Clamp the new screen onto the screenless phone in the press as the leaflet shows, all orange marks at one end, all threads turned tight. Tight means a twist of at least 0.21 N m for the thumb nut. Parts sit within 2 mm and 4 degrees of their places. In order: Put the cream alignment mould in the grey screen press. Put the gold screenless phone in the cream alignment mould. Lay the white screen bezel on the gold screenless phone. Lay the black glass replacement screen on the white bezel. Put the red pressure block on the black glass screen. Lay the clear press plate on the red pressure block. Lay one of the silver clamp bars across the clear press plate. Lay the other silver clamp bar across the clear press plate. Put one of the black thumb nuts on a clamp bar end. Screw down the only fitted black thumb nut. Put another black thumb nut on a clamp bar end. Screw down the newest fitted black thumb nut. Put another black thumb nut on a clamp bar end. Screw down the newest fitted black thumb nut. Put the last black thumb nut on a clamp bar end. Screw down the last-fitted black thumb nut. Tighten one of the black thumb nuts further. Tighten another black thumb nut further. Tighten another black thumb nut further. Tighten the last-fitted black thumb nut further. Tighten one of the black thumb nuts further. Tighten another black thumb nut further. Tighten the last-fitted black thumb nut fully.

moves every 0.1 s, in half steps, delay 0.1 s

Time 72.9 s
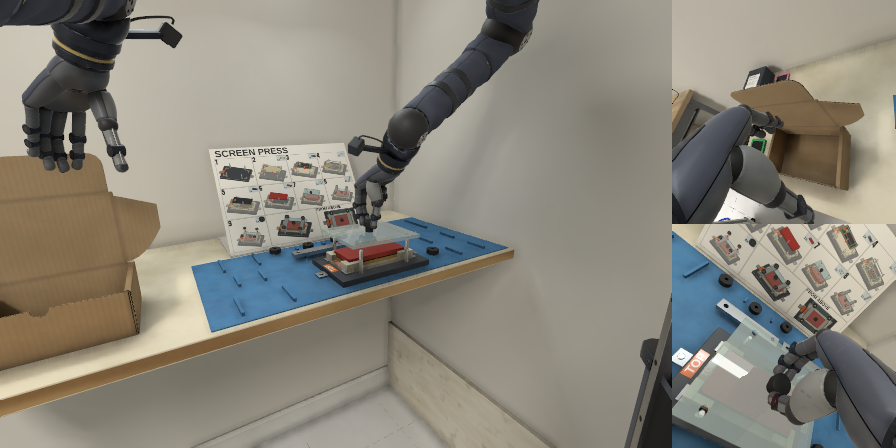C516 R513547432500600500452500588019t515530624i523563625m506563626r490543556l478542551e583452441 L411507371500600500590500457096t515512623i521394624m504394625r487393622l472396602e451476282

hold
hold
R500500500501498498500
hold
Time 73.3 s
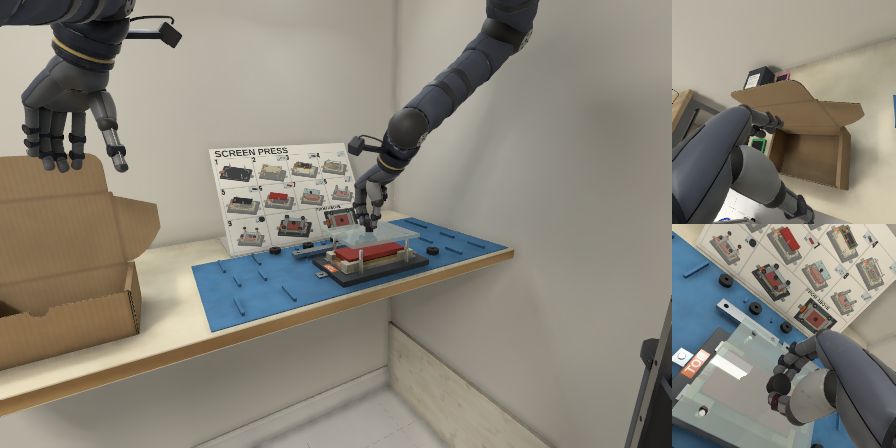C516 R513547432500600500452500588019t515529624i523563625m506563626r490543556l478542551e583452441 L411507370500600500590500457096t515512623i521394624m504394625r487393622l472396602e451476282

R501500498501498498500
hold
hold
hold
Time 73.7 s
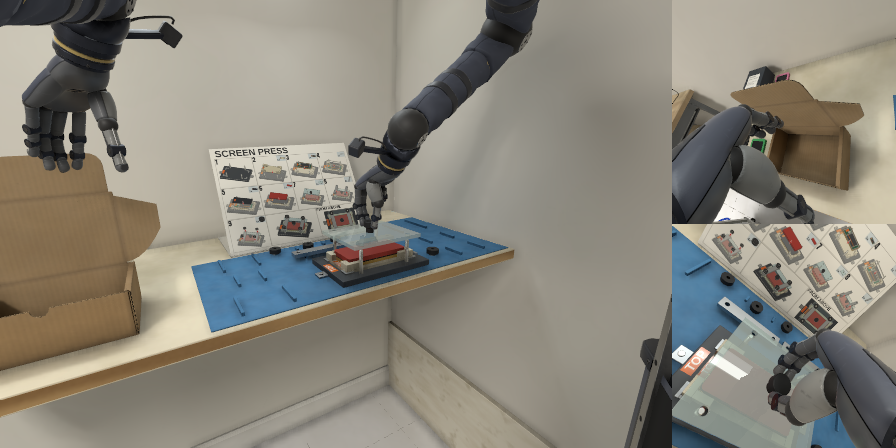C516 R513547431501600501451500587019t515529624i523563625m506563626r490543556l478542551e583453441 L411507370500600500590500457096t515512623i521394624m504394625r487393622l472396602e451476282

R498502499t501527490
R498504499
R500506500
R501506498
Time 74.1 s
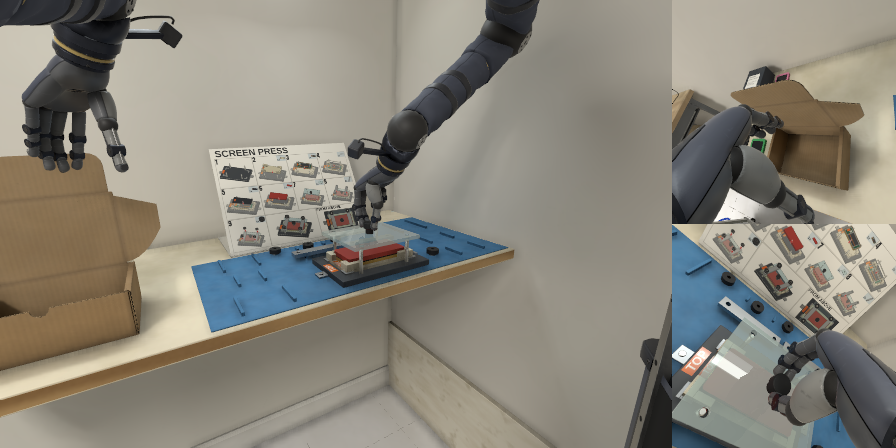C516 R513549432501600501451500587019t515529624i523563625m506563626r490543556l478542551e583453440 L411507370500600500590500457096t515512623i521394624m504394625r487393622l472396602e451476282

R501508498
R500512500
R501516498
R501518498
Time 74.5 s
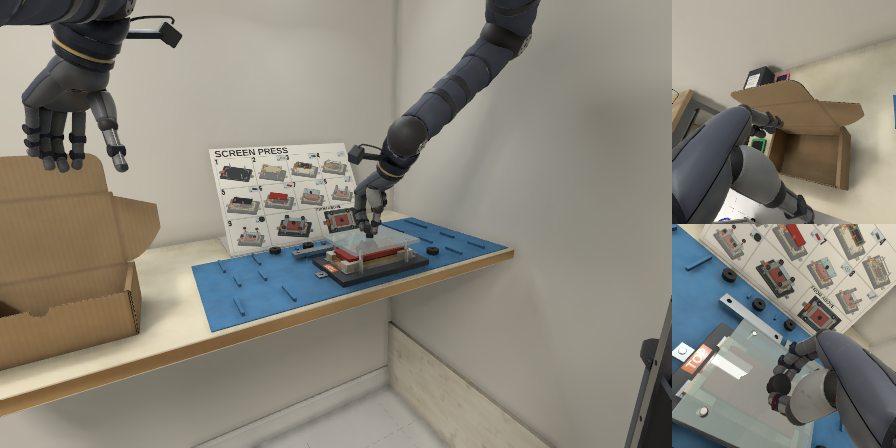C516 R513552431501600501451500587019t515529624i523563625m506563626r490543556l478542551e583455440 L411507370500600500590500457096t515512623i521394624m504394625r487393622l472396602e451476282

R500518500
R500516500
R498510499
R500504500
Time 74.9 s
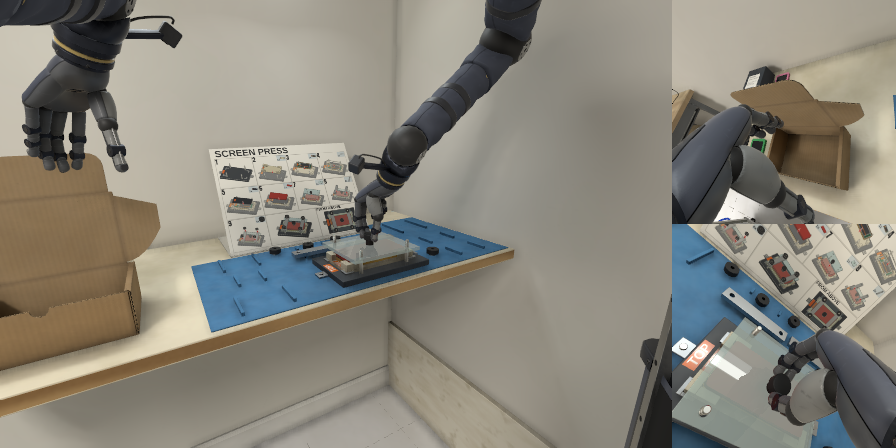C516 R513555431501600501451500587019t515529624i523563625m506563626r490543556l478542551e582458438 L411507370500600500590500457096t515512623i521394624m504394625r487393622l472396602e451476282

R500502500
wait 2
Rt501521493i499490497m500489495
Rt500507498i500497499m500496498
Rt500499500i500501500m500501500
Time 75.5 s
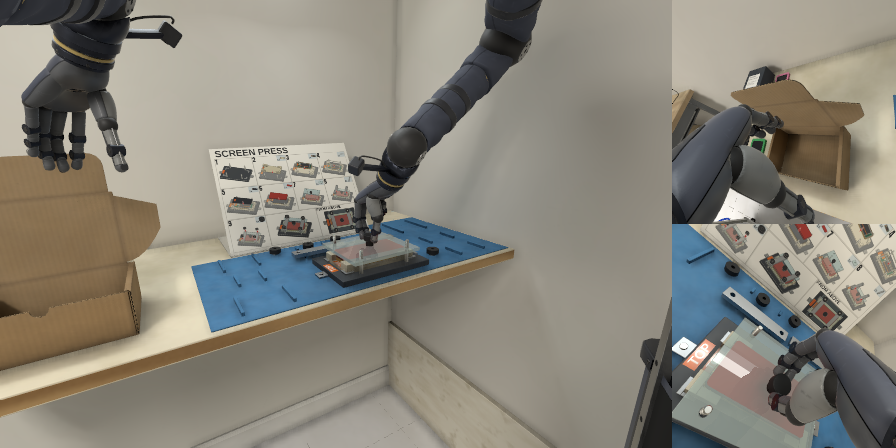C516 R513555431501600501451500587020t515529624i523563625m506564625r490543556l478542551e582458438 L411507370500600500590500457096t515512623i521394624m504394625r487393622l472396602e451476282

Rt500498500i499502500m500502500
Rt500497500i499503500m500503500
Rt500497500i500504500m500504500
Rt500491500i500511500m500511500r500498504l500498504
